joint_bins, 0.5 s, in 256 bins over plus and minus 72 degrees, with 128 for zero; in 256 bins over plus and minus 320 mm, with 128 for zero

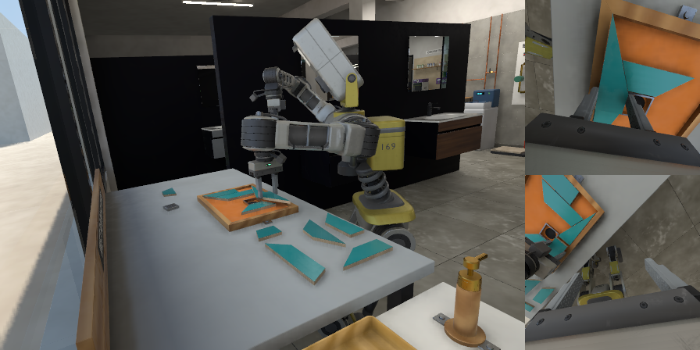R joints 139 47 -100 119 -49 97 -108, 300 -160 244, 0 0 -100, 0 -100 0, 110. L joints 101 26 -99 118 97 -82 -147, 337 51 45, 0 0 -100, 85 53 0, 49. Torso joints 369. Base. Camera 245 1093 386, 10 -96 -25, -99 -8 -8

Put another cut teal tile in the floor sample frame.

128 128 128 128 128 128 128 255 126 127 127 128 126 129 128 93 128 128 128 128
